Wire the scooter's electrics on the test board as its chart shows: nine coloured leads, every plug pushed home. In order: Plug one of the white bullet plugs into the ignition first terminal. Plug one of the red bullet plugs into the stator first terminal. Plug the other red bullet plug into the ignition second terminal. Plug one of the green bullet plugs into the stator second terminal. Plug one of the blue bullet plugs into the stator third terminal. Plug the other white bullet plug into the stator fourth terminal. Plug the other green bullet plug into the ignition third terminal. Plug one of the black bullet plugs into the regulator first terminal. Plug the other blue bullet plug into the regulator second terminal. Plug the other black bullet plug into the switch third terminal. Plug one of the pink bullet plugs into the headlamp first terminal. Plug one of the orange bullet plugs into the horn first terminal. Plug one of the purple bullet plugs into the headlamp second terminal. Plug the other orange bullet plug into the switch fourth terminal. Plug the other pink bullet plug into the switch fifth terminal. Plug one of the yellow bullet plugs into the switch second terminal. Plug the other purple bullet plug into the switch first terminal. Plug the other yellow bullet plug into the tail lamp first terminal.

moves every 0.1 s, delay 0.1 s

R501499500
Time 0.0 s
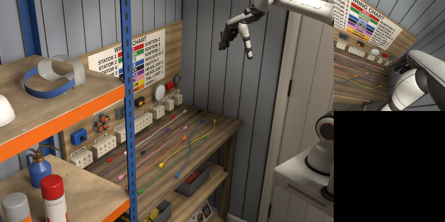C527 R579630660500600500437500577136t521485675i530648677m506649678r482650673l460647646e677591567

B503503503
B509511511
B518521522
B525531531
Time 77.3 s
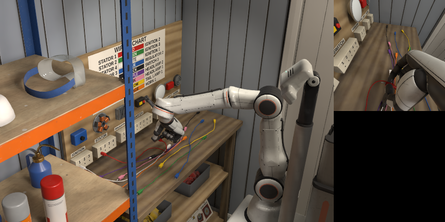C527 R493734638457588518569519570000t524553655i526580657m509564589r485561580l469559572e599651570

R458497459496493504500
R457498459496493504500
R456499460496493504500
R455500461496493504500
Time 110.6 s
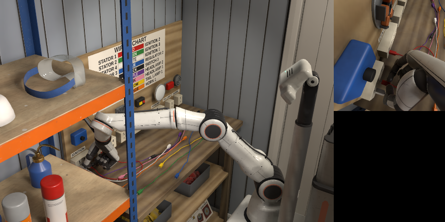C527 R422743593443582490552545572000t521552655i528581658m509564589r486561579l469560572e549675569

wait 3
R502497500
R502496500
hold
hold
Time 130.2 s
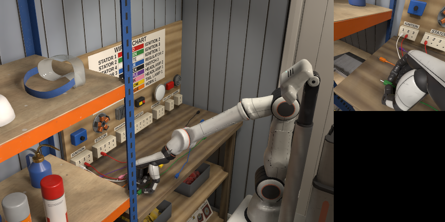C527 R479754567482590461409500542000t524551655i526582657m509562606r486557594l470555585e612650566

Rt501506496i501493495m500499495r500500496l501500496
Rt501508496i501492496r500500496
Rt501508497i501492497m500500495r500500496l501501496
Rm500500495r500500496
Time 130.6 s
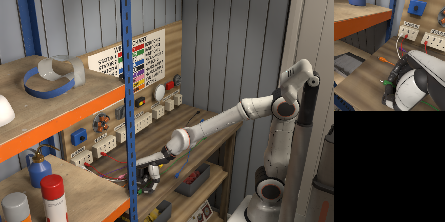C527 R479754567482590461409500542000t524552653i526580655m509561601r486557590l470556581e612650566

Rr500500496l501501496
Rt502509497i502492496m500500496r500501496l500501497
Ri502491496m500500496r500501496l500501497
R501498499t502511496i502489495m500500496r499501496l500501497
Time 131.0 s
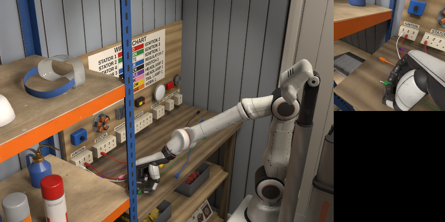C527 R479754567482590461409500542000t524552654i526580656m509561595r487557585l470557577e612650566

R502494491t503517492i503483491m500501497r499501497l500501497
R503489482t503520490i503481489m500501497
R502484479500501500500t503521489i503480488m500502498r500502498l500501498
R501482481500504499500m500502498
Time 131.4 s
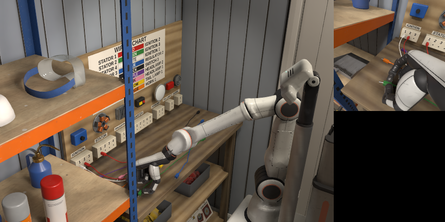C527 R479751562482590461409500542000t524553654i530580657m509562591r486558581l469558574e615650565

R500481486499507498500r500502498l500501499
R499480490499510497500i502479487r499502499
R498479496498513497500
R495477500498516497500
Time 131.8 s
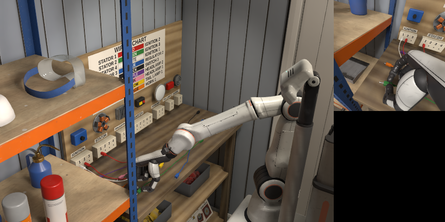C527 R479743556480591463415503553000t522553654i526580657m509564590r486560580l469560572e620650566

R493476504497520496500
R490475510496524495500t507520490m500500499
R489478516495526495500
R487483520495526496500
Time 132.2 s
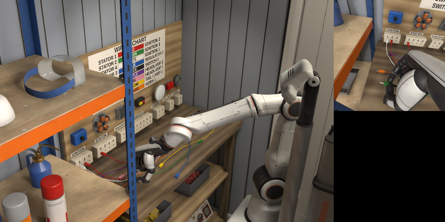C527 R475732559473590465437511577000t522553654i526580657m509564589r485561580l469560572e619650567

R486487523495527496500
R486491526494527496500
R486496527494526498500
R485500530494527499500
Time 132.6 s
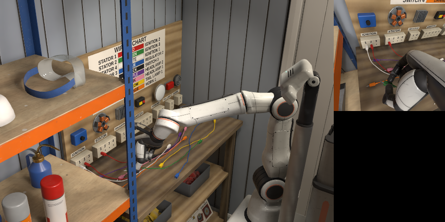C527 R468727569465588469472521594000t523553655i526580657m509564589r485561580l469560572e609650566

R485503532494527499500
R484507533494527499500
R482511536494527500500
R481515540494526502500
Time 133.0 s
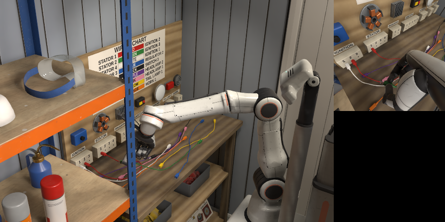C527 R460729583455586478512531595000t524553655i526580657m509564589r485561580l469560572e595651566

R481518543494525503500
R480521546495523503500
R481520547497518502500
R484516543499511502500
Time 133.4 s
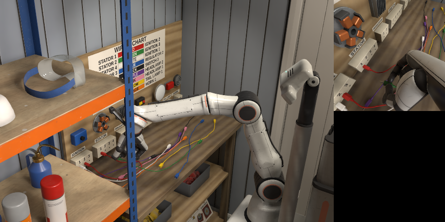C527 R450737603446583488543539581000t524553655i526580657m509564589r485561580l469560572e579656569

R487510537500505502500
R490506529
R494503520
R498500509
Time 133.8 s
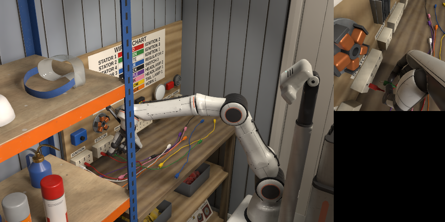C527 R444742618444583491548541578000t524553655i526580657m509564589r485561580l469560572e569661574

R500498502
hold
hold
hold
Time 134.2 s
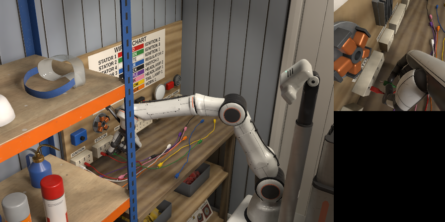C527 R444742619444582492548540578000t524553655i526580657m509564589r485561580l469560572e568661575

R501499501500501500500
R499499502500502499500
R497499503499502499500
R496499503499502500500
R496499504
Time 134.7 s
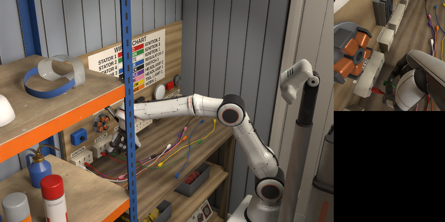C527 R443742620445583493550540577000t524553655i526580657m509564589r485561580l469560572e566662575

R497499503500501500500
R498499503
R498499503
R498499503
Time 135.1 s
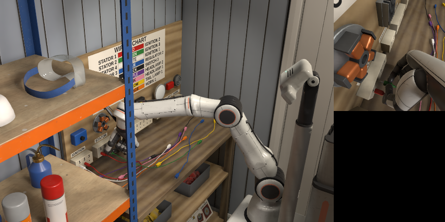C527 R441742621445583493551540576000t524553655i526580657m509564589r485561580l469560572e564664576

R498499502
R498499502
hold
hold
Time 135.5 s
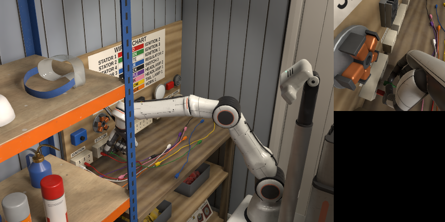C527 R440742622445583493551540576000t524553655i526580657m509564589r485561580l469560572e562665577

hold
R499498501
R498498502t506521489
hold
hold
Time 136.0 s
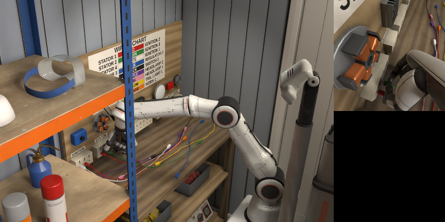C527 R439742622445583493551540576000t524553655i526580657m509564589r485561580l469560572e562665577

hold
hold
hold
hold
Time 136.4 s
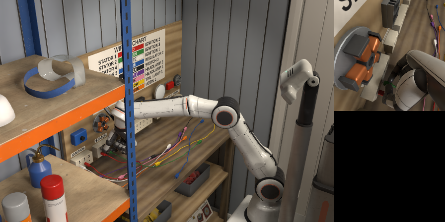C527 R439742623444583493551540576000t524553655i526580657m509564589r485561580l469560572e562665577

hold
hold
hold
R499500502
R498500503
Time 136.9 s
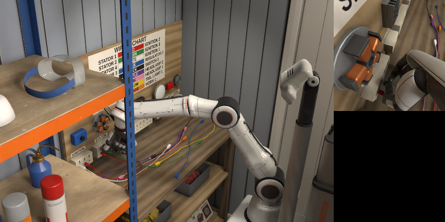C527 R439742623444583493551540576000t524553654i526580657m509564589r485561580l469560572e562665577

R496499504
R495499504
R494499505
R494500505
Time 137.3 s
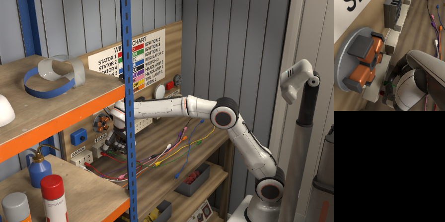C527 R437742624445583493551540576000t524553654i526580657m509564589r485561580l469560572e560666577

R495500504
Rt504521489
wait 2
R498500502
R500500501
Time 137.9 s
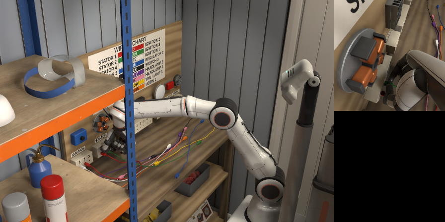C527 R437742624444583493552541575000t523553654i526580657m509564589r485561580l469560572e560667578

R501500500
R502500499
hold
hold
Rt503516492i503484491
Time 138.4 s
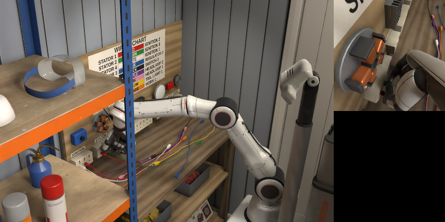C527 R437742624444583493551540576000t523553654i526580657m509564589r485561580l469560572e560666577

R502500500t501506497i501494497
Rt500499500i500501500
Rt500499500
Rt500498500i500502500
Rt500498500i500502500
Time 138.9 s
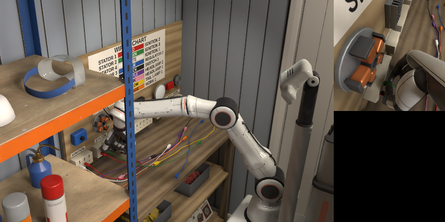C527 R437742624444583493551540576001t523551654i526581657m509564589r485561580l469560572e560666577

R501499500t500494500i499507499m500499503r500499502l500499502
Rt500493500m500499508r500498506l500500504
Rt501495500m500499508r500498505l500498505
Ri500501500m500500509r500498509l501497508
Rt501497501m499500508
